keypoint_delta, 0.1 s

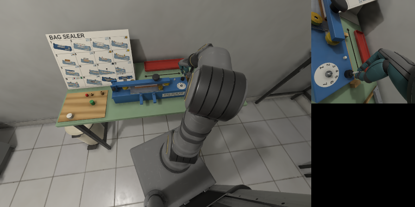R 155 477 513, 17 98 13, -61 0 80, 0, tips 13 28 105, 14 42 105, 5 36 59. Base. Head -25 57. Camera 1374, 0 84 54, 100 0 0

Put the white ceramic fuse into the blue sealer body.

R500502498t501506498i500498499m500500500 B500500500
